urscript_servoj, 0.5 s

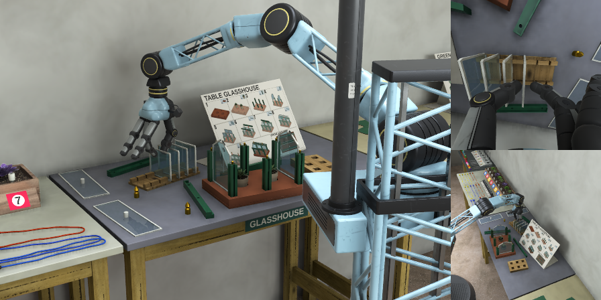R joints -26 60 31 59 -28 67 -74, 728 570 109, -1 2 -100, -61 79 3, 16, tips 0 -20 176, 30 123 159, 0 18 178, -30 119 162. Torso joints 471. Base. Camera -1418 648 792, 94 -13 -31, -14 -99 -1
servoj([-0.4500, 1.0548, 0.5465, 1.0231, -0.4848, 1.1723, -1.2908])
rq_move(229)
set_thumb([0.000, -0.020, 0.176])
set_index([0.030, 0.123, 0.159])
set_middle([0.000, 0.018, 0.178])
set_ring([-0.030, 0.119, 0.162])
set_torso([0.471])
set_base([0.000, 0.000, 0.0000])

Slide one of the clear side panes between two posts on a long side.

servoj([-0.4495, 1.0545, 0.5466, 1.0236, -0.4849, 1.1711, -1.2909])
rq_move(253)
set_thumb([0.000, -0.013, 0.176])
set_index([0.030, 0.125, 0.156])
set_middle([0.000, 0.010, 0.178])
set_ring([-0.030, 0.124, 0.156])
